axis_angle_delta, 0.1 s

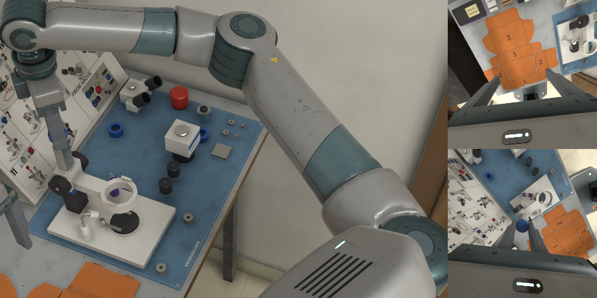R 725 -252 1046, 0 0 -100, -83 56 0, 33. L 589 32 1092, 0 0 -100, 0 -100 0, 128. Base. Camera 31 258 1969, 35 -54 -77, -84 -55 0

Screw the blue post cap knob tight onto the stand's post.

right position: 0.0 0.0 0.1; rotation: -0.58 -0.14 -0.80 0.6; gripper: 2.7
left position: 0.0 0.0 0.0
base: 0.0 0.0 0.0
